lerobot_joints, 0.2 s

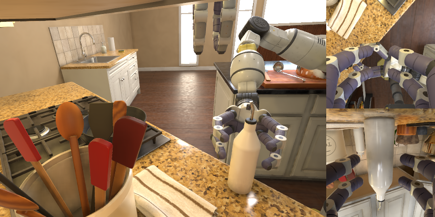R joints 115 5 -126 100 -57 -35 81, 688 337 105, 27 96 0, -96 27 0, 88, tips 29 -58 235, 29 56 235, -29 56 234, -29 -56 234. L joints 136 8 -125 40 138 -110 116, 790 224 369, 0 0 -100, 0 -100 0, 35, tips 29 31 234, 29 -30 234, -29 -31 234, -29 30 234. Torso joints 474. Camera 847 767 427, 13 -90 -42, -99 -12 -4
{"right_j1.pos": 115.1, "right_j2.pos": 5.0, "right_j3.pos": -125.9, "right_j4.pos": 100.4, "right_j5.pos": -56.6, "right_j6.pos": -35.5, "right_j7.pos": 81.2, "right_grip.pos": 44, "right_thumb_x.pos": 29.5, "right_thumb_y.pos": -57.9, "right_thumb_z.pos": 234.6, "right_index_x.pos": 29.5, "right_index_y.pos": 56.2, "right_index_z.pos": 234.5, "right_middle_x.pos": -29.5, "right_middle_y.pos": 56.2, "right_middle_z.pos": 234.5, "right_ring_x.pos": -29.5, "right_ring_y.pos": -56.1, "right_ring_z.pos": 234.5, "left_j1.pos": 136.3, "left_j2.pos": 7.7, "left_j3.pos": -124.7, "left_j4.pos": 39.8, "left_j5.pos": 138.0, "left_j6.pos": -110.1, "left_j7.pos": 116.4, "left_grip.pos": 18, "left_thumb_x.pos": 29.5, "left_thumb_y.pos": 30.8, "left_thumb_z.pos": 234.2, "left_index_x.pos": 29.5, "left_index_y.pos": -30.1, "left_index_z.pos": 234.3, "left_middle_x.pos": -29.5, "left_middle_y.pos": -30.8, "left_middle_z.pos": 234.3, "left_ring_x.pos": -29.5, "left_ring_y.pos": 30.3, "left_ring_z.pos": 234.3, "t1.pos": 473.6}

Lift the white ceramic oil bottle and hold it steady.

{"right_j1.pos": 114.9, "right_j2.pos": 3.1, "right_j3.pos": -125.7, "right_j4.pos": 98.6, "right_j5.pos": -55.3, "right_j6.pos": -35.4, "right_j7.pos": 81.0, "right_grip.pos": 45, "right_thumb_x.pos": 29.5, "right_thumb_y.pos": -58.2, "right_thumb_z.pos": 234.8, "right_index_x.pos": 29.5, "right_index_y.pos": 57.4, "right_index_z.pos": 234.6, "right_middle_x.pos": -29.5, "right_middle_y.pos": 57.4, "right_middle_z.pos": 234.6, "right_ring_x.pos": -29.5, "right_ring_y.pos": -57.4, "right_ring_z.pos": 234.6, "left_j1.pos": 136.3, "left_j2.pos": 7.8, "left_j3.pos": -124.6, "left_j4.pos": 40.0, "left_j5.pos": 138.0, "left_j6.pos": -110.0, "left_j7.pos": 116.5, "left_grip.pos": 18, "left_thumb_x.pos": 29.5, "left_thumb_y.pos": 30.9, "left_thumb_z.pos": 234.2, "left_index_x.pos": 29.5, "left_index_y.pos": -30.6, "left_index_z.pos": 234.4, "left_middle_x.pos": -29.5, "left_middle_y.pos": -31.2, "left_middle_z.pos": 234.4, "left_ring_x.pos": -29.5, "left_ring_y.pos": 30.3, "left_ring_z.pos": 234.4, "t1.pos": 473.6}
